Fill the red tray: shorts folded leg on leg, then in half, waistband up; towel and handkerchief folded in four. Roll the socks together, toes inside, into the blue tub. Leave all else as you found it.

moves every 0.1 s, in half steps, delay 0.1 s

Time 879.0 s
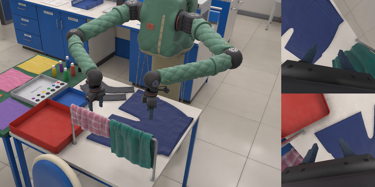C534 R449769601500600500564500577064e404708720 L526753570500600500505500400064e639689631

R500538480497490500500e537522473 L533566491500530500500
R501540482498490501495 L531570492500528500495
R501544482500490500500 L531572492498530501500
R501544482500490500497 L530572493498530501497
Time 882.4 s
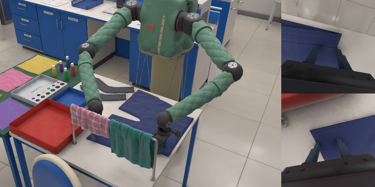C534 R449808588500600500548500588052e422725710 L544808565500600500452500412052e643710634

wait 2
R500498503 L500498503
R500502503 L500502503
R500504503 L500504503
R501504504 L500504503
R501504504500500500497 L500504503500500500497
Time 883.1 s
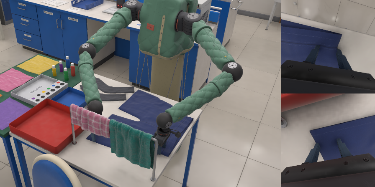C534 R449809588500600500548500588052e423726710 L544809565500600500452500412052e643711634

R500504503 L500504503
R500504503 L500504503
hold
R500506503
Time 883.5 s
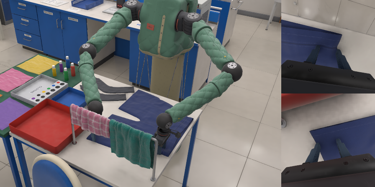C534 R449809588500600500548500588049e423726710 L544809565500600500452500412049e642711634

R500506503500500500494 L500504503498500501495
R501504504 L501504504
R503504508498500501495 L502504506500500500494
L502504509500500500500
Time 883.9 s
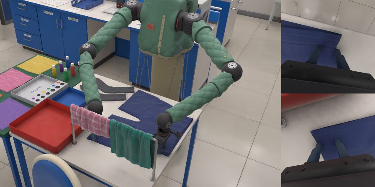C534 R450809588500600500548500588039e423726710 L544809565500600500452500412039e643712634

R502504509500500500495 L502504509498500501495
R503504510 L503504508
R503504510500500500495 L503502508500500500495
R502504509 L504502509
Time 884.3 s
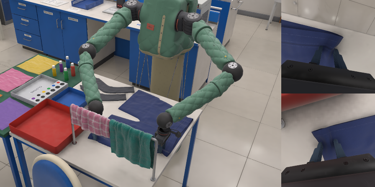C534 R450809589500600500548500588029e422727711 L544809566500600500452500412029e644711634

R502504509500500500495 L503504508500500500495
R503504510 L504504509
R502504509500500500495 L504502509500500500495
R502504509 L504502509
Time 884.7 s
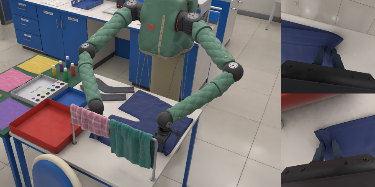C534 R451809590500600500549500587019e421727711 L545809567500600500452500412019e645711635

R502504509498500501495 L505504506498500501495
R503504510 L505504506
R503504510500500500495 L503504508500500500495
L504504509
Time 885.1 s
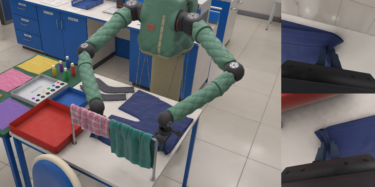C534 R451809591500600499549501587012e420727712 L546809568499600500452500412010e646711635

R503506508500498500494 L503504508499500498497
R503506510 L504504509
R503504510500500500494 L504504509
R503504510500500500494 L504504509
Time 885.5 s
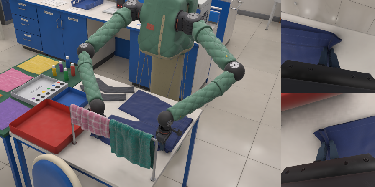C534 R452809592500600499548501588010e419727713 L546809569500600499452499412007e647711636

R502506509500500500495
hold
R500504507 L504504505
hold
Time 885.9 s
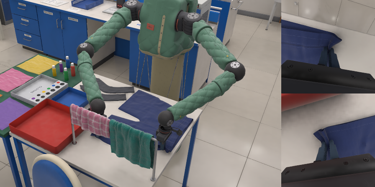C534 R452809592500600499548501588010e419727713 L546809570500600499452499412007e647711636

hold
hold
R500496507 L502496506
R502484509 L503488508
R504468512 L504478509
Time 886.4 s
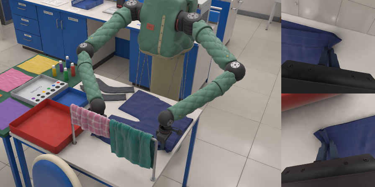C534 R452809593500600499548501588010e418727714 L546809570500600499452499412006e648711636

R506452515 L507468512
R510438520 L508460514498500501490
R511430524498500501500 L508458517497500502500
R513430528497500502500e487472502 L509460518497500502500
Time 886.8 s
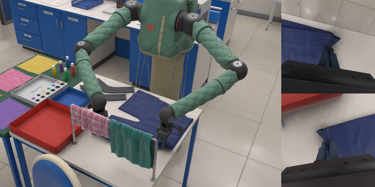C534 R454799596500600499548501588010e412722717 L548803572499600499452499412005e653708637

R515434531495500504500e485472504 L509462518497500502500
R514434532e486476505 L509464518497500502500
R518436534497500502500e488482507 L511464522494500502500
R519440536496500501500e486482508 L512468523494500502500
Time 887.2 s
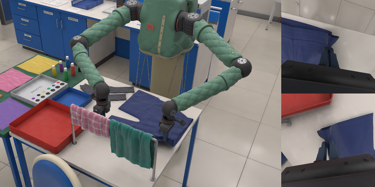C534 R458783603497600495548506587010e405715720 L550795576497600495452494412005e659705640

R520448540496500501500e486482508 L511472524497500502500
R518454541495500504500 L512474523495500504500
R522458543495500504500 L512474526494500502500
R524462549495500504500 L514474529494500502500
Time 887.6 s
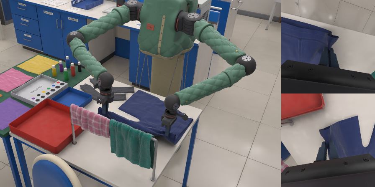C534 R462775610495600492548510587010e400710725 L553790580495600492452491413005e665703643

R525464551494500502500 L514476532495500504500
R529464556494500502500 L517476532494500505500e521490512
R528464559495500504500 L516476535492500503500
R531466562495500504500 L517476537492500503500
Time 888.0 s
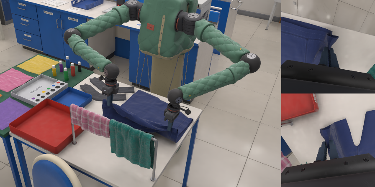C534 R468767621493599487548515587010e394707730 L556785587493599487452485413005e673700647

R531468562494500502500e488490511 L517480537495500504500
R532472563494500502500 L519482536495500504500
R532476563495500504500 L517482537492502503500
R532482563495500504500 L517486537492500503500
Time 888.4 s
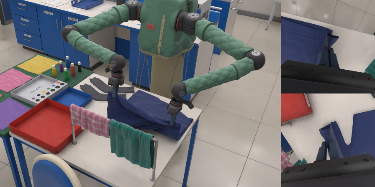C534 R476761635490598482548520586010e391705734 L561781595490598482453479414005e681699652

R532484563495500504500 L517488537494500502500
R531490562495500504500 L518492534495500504500
R531494562492500503500e496502505 L519494536494500505500
R530500560492500503500e498504504 L517500537492500503500
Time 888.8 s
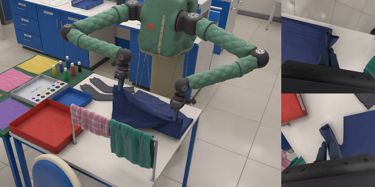C534 R482759646488597478547525585010e389704736 L564780601488597478453475415005e688699658

R531504562492500503500e500504500 L517502537491500504500
R532512563492500506500e505516496 L516506535491500504500
R532518563492500506500e505518496 L518508534491500504500
R534520562491500504500 L516510535491500504500
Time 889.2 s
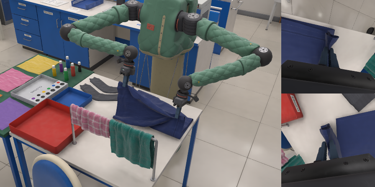C534 R489761659484595472546532583007e388706737 L568781608485595472454468417005e694699663

R531526562492500503500 L517514537492500506500
R531528562494498505500 L518514534491500504500
R528530559492500506500 L518516534491500504500
R527534557491500504500 L518520534491500504500
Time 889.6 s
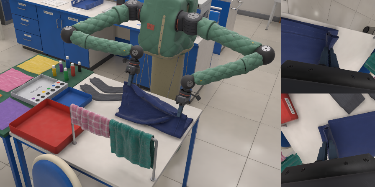C534 R496767672481592466544539581007e390711736 L572785615481592466455461419005e699699669

R528534554492500503500 L514518532491500504500
R524532549494500505500 L511516529491500504500
R522534546494500505500e518526487 L512516526492500506500
R521540545494500505500e517532490 L512520526494500505500
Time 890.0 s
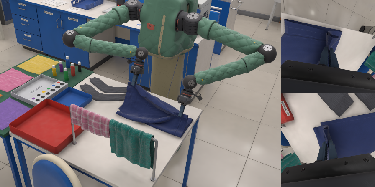C534 R502775682478589461543545578007e393717734 L575790621478589460457455422005e704700674

R521542542492500503500e518534491 L512520523492500503500
R520548540492500503490 L512524523492500503500
R519554538494500505500 L511524524492500503500
R517556537494500505500 L509526523492500503500
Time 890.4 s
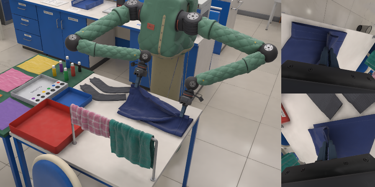C534 R506785691475586456542550576004e397726732 L578795626475586456458449424005e706700677

R516558535492500503500 L510528520492500503500
R514554532492500503500 L509526518494500505500
R511548524e518532497 L506520515495500504500
R508536517497500502500 L504514512496500501500
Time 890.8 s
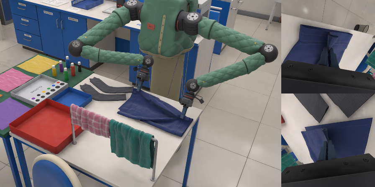C534 R510797697473583452540555573002e401735732 L580801630473583452460445427005e707701678

R505524514 L503510508496500501500
R502512509
hold
hold
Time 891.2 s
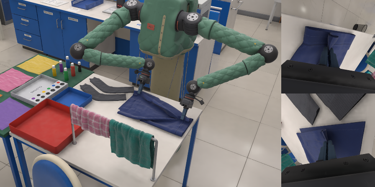C534 R511802699472583451540556572002e402737732 L580803631472582450460443428005e707702678

hold
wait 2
R496498505 L501498502
hold
hold
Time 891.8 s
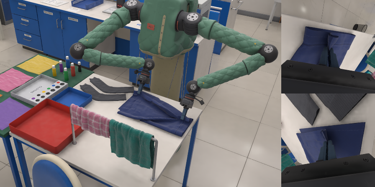C534 R510802699472583451540556572002e402737732 L581804631472582450460443428005e707702678

hold
R502498506498500501500 L500498503498500501500
R503498510 L501498504497500502500
R505500514496500501500 L502498506492498503500
R506500518496500501500 L503498508491498504500
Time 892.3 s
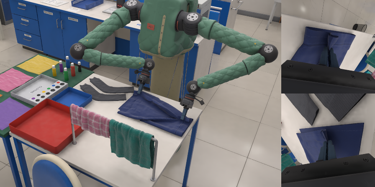C534 R511802700472582450540557572002e403738732 L581804631471581449461442429005e707702679

R509502523495500504500 L504498509488500507500
R511502524495500504500 L504498509486500505500
R512504526495500504500 L504500509485500506500
R511502524494500502500 L502500509486500508500
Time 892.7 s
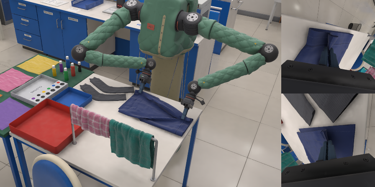C534 R514804705471579447538561569002e406742731 L582804633468574441464433435005e709702681

R509502523494500502500 L504500509488500507500
R508502521495500504500e517508490 L503498508489498506500
R505502516497500502500e513502490 L502498506492498503500
R504500512498500501500 L502498503494498502500
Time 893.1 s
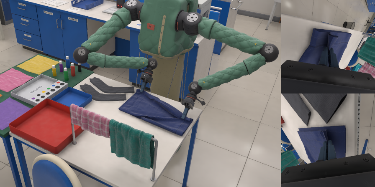C534 R516804708469577444537564567002e409744729 L582805634465569436467427440005e709703682

R502500509 L501498502496500501500
L500496500
hold
hold
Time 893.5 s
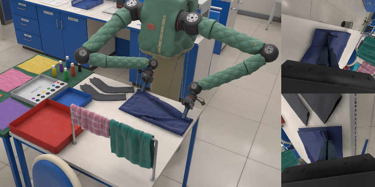C534 R516805709469577443537564567002e410745729 L582805635464567435467426441005e709703682

R498494504498500501510 L500494500500498500510
R498494504500500500517 L501494502500498500515
R499494506 L503492500
R502494506502500499500 L502492506
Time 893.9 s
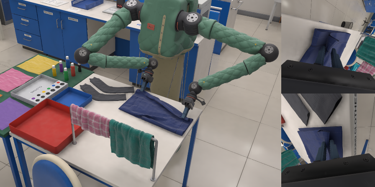C534 R516804709470577443537564567019e409745729 L583804635464567435468426441020e710703682

R507496512506500498500 L505494514503500498500
R509500518511500494500 L508498521506500495500
R512502526512500493500 L513500528509500496500
R513502530512500493500 L515500534509500496500
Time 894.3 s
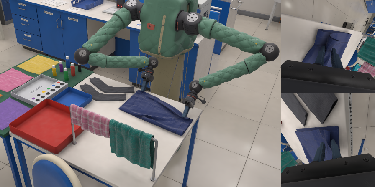C534 R518804713472581449539558571019e409747730 L585804638466571438466429438020e711701684

R514500529512500493500 L516500535510500493500
R513498528515502494500 L515498534510500493500
R513496528518502491500 L517494532512500493500
R513492528519500488503e491504512 L515492531515498494503
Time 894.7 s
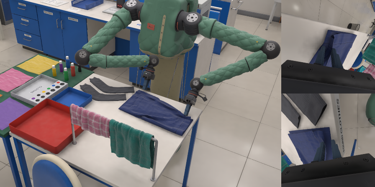C534 R521804718476588458542548577019e409750733 L588804645470577444463436433020e713699687

R508490521519502488500 L509490523515498494500
R504488512516506488507 L505488514515496494506
R502486503513510490500 L502484506515492496500
R503484500510512490505 L500482503516488498505
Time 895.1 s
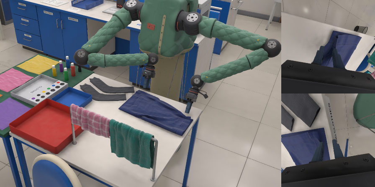C534 R523802721483594470549535580026e407751736 L590802648474584452463446425027e714697688

R504482499508514491500 L501480502516486498500
R503478498508514491504e495484494 L501478502514486499504
R504474495508514491500e495472486 L502474499514486499500
R504472492508514491505e494466485 L500472497516488498505
